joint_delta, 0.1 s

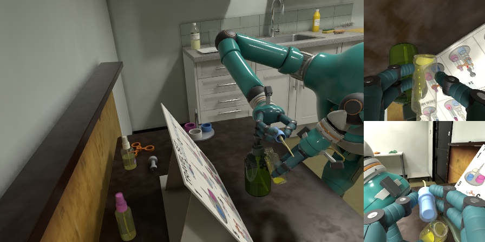R joints -35 142 58 130 -42 -33 -127, 500 1 204, 55 83 -10, 83 -55 3, 14, tips 0 -15 144, 12 15 145, -12 17 146. L joints 100 63 -56 127 -116 66 108, 513 15 106, 44 -50 -75, 89 38 26, 28, tips 0 24 145, 12 -21 146, -12 -22 146. Torso joints 315. Base. Camera 1008 403 527, -45 -80 -39, -84 53 -11

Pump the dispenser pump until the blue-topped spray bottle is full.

R467514498490467478512486t500519490i500484493m500481492 L500500500499500499499485t500469485i500523490m500525489
